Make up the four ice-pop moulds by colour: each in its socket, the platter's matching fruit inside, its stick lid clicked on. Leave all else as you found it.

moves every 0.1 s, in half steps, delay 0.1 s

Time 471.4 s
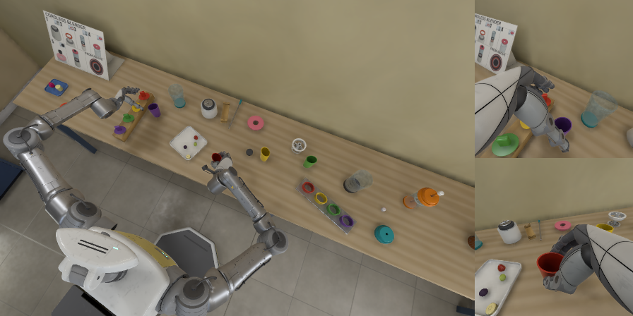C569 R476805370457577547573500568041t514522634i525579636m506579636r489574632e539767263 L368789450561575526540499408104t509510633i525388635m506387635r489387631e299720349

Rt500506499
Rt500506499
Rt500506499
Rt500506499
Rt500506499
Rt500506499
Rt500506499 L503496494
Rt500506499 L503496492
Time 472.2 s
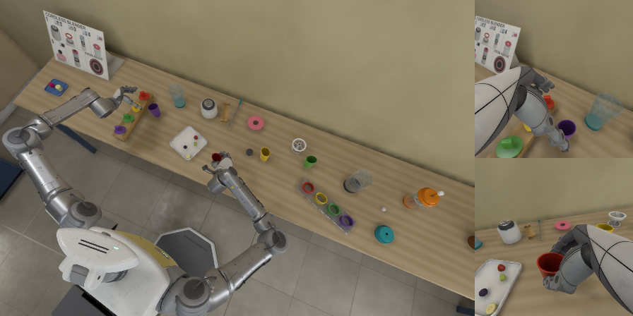C569 R477805370457577547573500568041t514522634i525579636m506579636r489574632e539768264 L367789451560575527541500409104t509510633i525388635m506387635r489387631e299719349

Rt500506499i500496499
Rt500506499r500499499 L501496494
Rt500506499
Rt500506499i500497499
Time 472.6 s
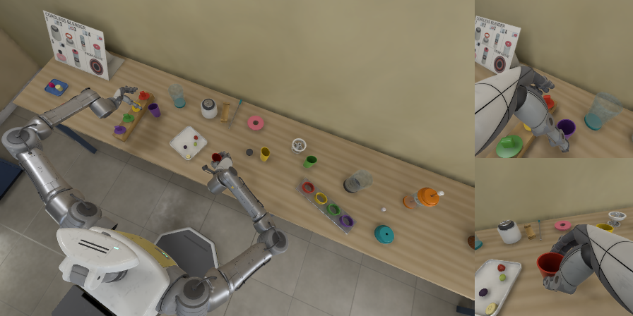C569 R477805370457577547573500568041t514522634i525578635m506579636r489573631e539768264 L367788450560575527541500409104t509510633i525388635m506387635r489387631e299719348

Rt500507499 L501508496t500497501i500503501m500503500r500503500
Rt500507499r500501500 L501528496t501493501i500507501m500507500r500507500
L503546496t502490500i500510500m500510500r500510500
L502558498t502490500i500510500m500511500r500511500
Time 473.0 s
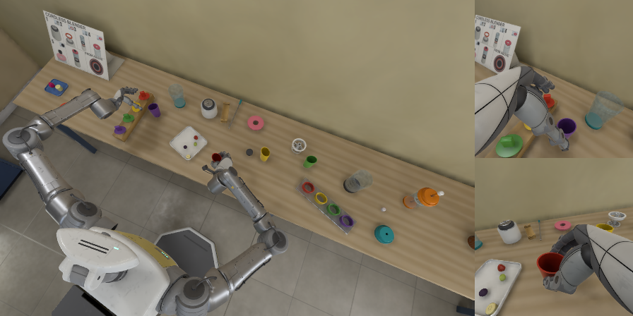C569 R477805370457577547573500568041t514522634i525578635m506579636r489574631e539768264 L367791450560575527540500409100t509507634i525391636m506390635r489390631e299720349

L500560498t501491499i500509499m500511500r500511500
L501554496t501491500i500509500m500511500r500511500
L501534496t502490500i500510500m500511500r500511500
L501514494t502489500i500511500m500511500r500511500
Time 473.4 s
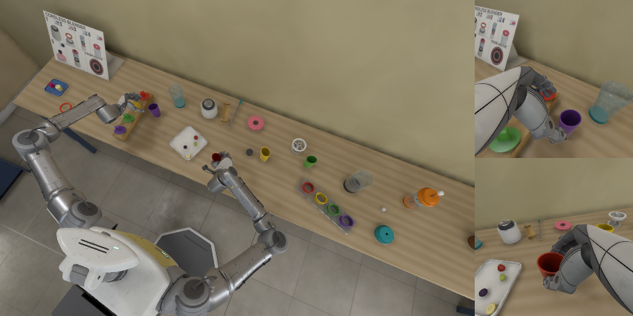C569 R477805370457577547573500568041t514522634i525578635m506579636r489574631e539768264 L367803451560575527540500409074t511494634i525404635m506405635r489404631e301728350

Lt500496500i500502500m500501500r500505500
Lt501486499i500507499m500503499r500504500
Lt500500501i500502500m500502500
Lt500501500i500501500m500501500
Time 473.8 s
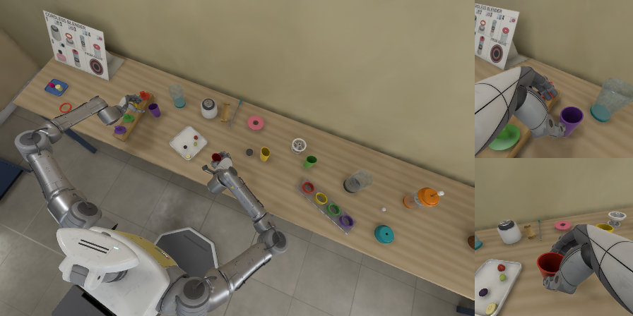C569 R477805370457577547573500568041t514522634i525578635m506579636r489574631e539768264 L367805450560575527541500409056t513484634i525412635m506412635r489414631e301729351

Lt500492499i500506500m500504500
L510510500t500500499i500501500m500501500
L527530508t500501500
L540548514
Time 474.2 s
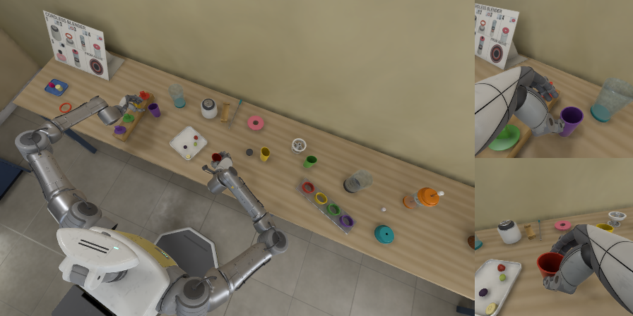C569 R477805370457577547573500568041t514522634i525578635m506579636r489574631e539768264 L367806450560575527541500409045t514478633i525418635m506416635r489415631e301730351

L546554519500500500500
L542548517
L531534509
L518518503
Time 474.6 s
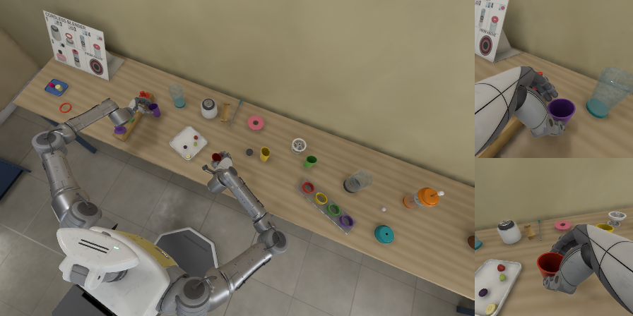C569 R477805370457577547573500568041t514522634i525578635m506579636r489574631e539768264 L376817454560575526540499408051t513483634i525416635m506415635r489415631e309741355

hold
hold
hold
hold
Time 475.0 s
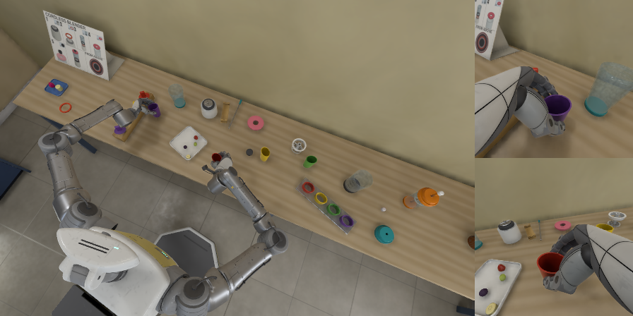C569 R477805370457577547573500568041t514522634i525578635m506579636r489574631e539768264 L378820455560575527540500409051t513483634i525416635m506415635r489415631e311744356

Lt501497500i500503500m500503500r500504500
Lt501495500i500505500m500505500r500505500
Lr500505500
Lt501496500i500505500m500505500r500505500
Lt500501500i500505500m500505500r500505500
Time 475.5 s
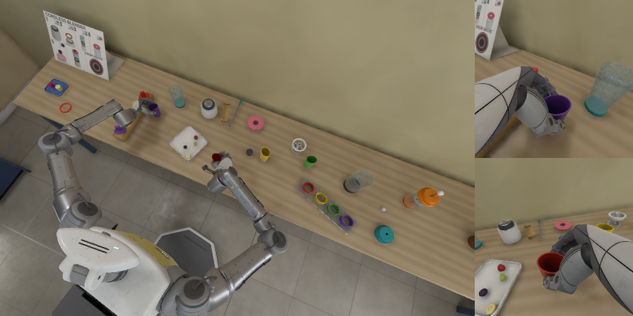C569 R477805370457577547573500568041t514522634i525578635m506579636r489574631e539768264 L378820455560575526540500409044t514479634i525420635m506420635r489420631e311744356

Li500499500r500505500
Lt500496500i500501500m500499500
Lt501491499i500502499
L505480495500504500500t501492499
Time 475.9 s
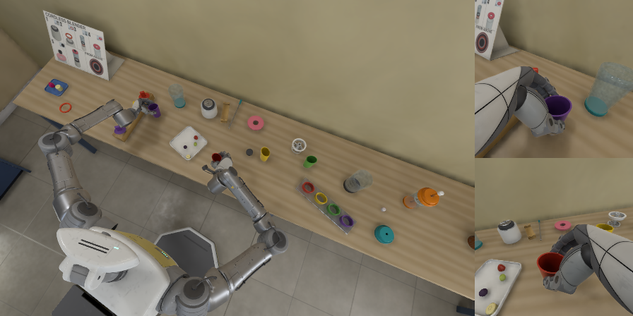C569 R477805370457577547573500568041t514522634i525578635m506579636r489574631e539768264 L378820455560575527540500409043t513481634i525421635m506422635r489425631e311744356

L509450493500508500500i500504499m500503499r500501500
L523422485500516500500t500495499
L543414470500524500500t500495499
L561416459500528500500
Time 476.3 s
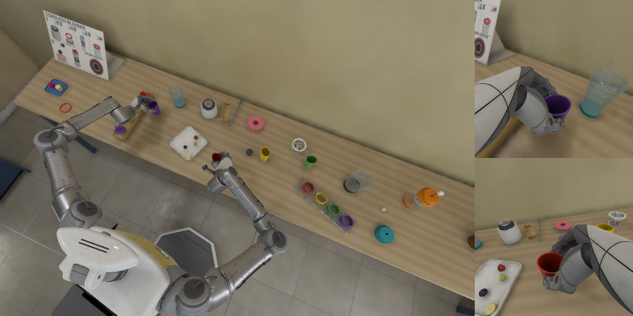C569 R477805370457577547573500568041t514522634i525578635m506579636r489574631e539768264 L382809453562575521533500406041t514478634i525422635m506421635r489426631e309733357

L574424453500530498500
L579430450500532498500
L583436448500532500500
L585438446500532500500
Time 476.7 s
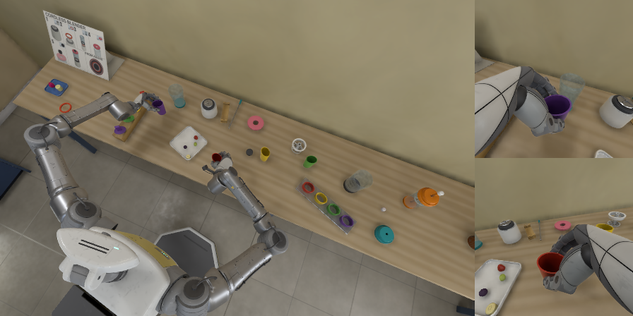C569 R477805370457577547573500568041t514522634i525578635m506579636r489574631e539768264 L394796445565575510515500401041t514479634i525422635m506421635r489426631e308727357

L588440445500530498500
L588444445500530498500e516498513
L590446445500532500500e527504520
L590448445500532500500e529512521
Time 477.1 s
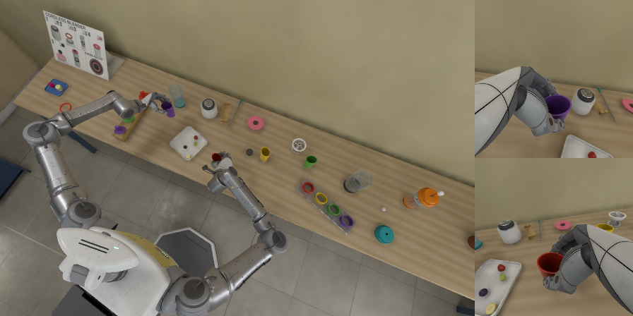C569 R477805370457577547573500568041t514522634i525578635m506579636r489574631e539768264 L411784434566575496494500400041t514479634i525422635m506421635r489426631e310724358

L587448447500530498500e533510523
Ri499497500m500497499 L587448447500530498500e537514524
L587448447500530500500e542512527
L587448447500530500500
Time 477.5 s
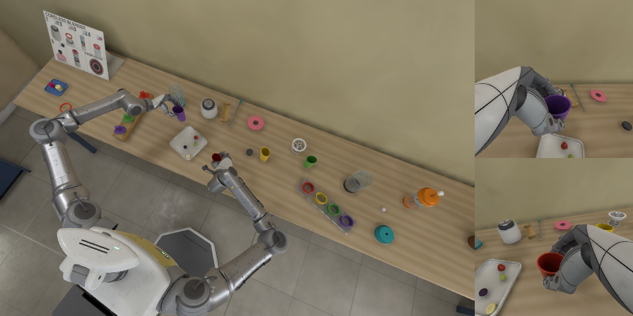C569 R477805370457577547573500568041t514522634i525579635m506579636r489574631e539768264 L429774422563575481472500404041t514479634i525422635m506421635r489426631e316725362

L587450447500530500500
L578452453500526500500
L565460460500522500500
L545472471500516498500
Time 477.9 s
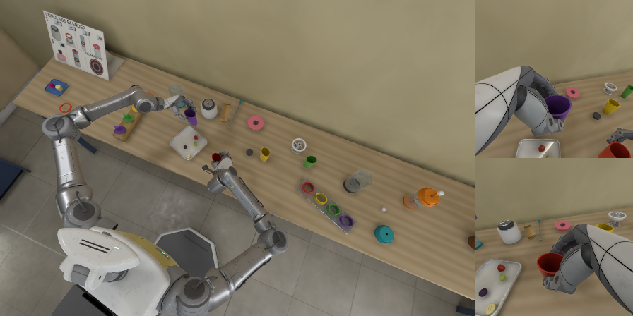C569 R477805370457577547573500568041t514522634i525579636m506579635r489574631e539768264 L446764411558575469452500412041t514479634i525422635m506421635r489426631e326726368

L521486483
hold
hold
hold
